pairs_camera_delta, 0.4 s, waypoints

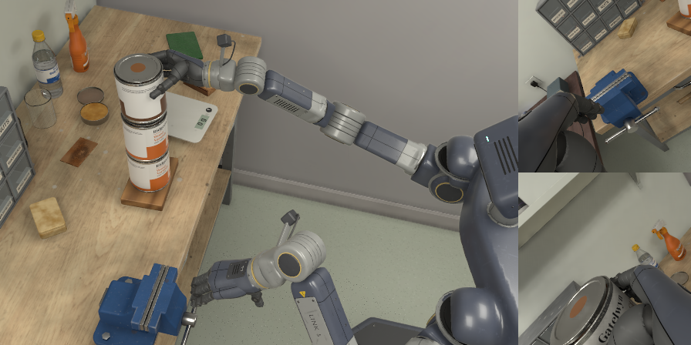R -255 -210 1241, -87 44 -25, -50 -69 53, 96, tips 14 -13 122, 19 103 125, 3 99 126, -14 98 122, -27 99 105. L -57 237 1083, -8 66 75, 98 20 -8, 96, tips 15 12 123, 21 -106 124, 4 -106 125, -13 -107 122, -28 -104 102. Camera 1169, 8 -66 -75

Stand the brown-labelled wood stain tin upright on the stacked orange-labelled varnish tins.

R: position x=+3 y=+3 z=+5 rotation rx=-1.0 ry=-1.8 rz=+1.3 grip=-11 thumb thumb_x=+6 thumb_y=+33 thumb_z=+4 index index_x=+1 index_y=-13 index_z=+3 middle middle_x=+1 middle_y=-9 middle_z=+0 ring ring_x=+1 ring_y=-7 ring_z=+1 little little_x=+0 little_y=+0 little_z=+1 | L: position x=+1 y=+0 z=-1 rotation rx=+0.0 ry=-0.1 rz=+0.1
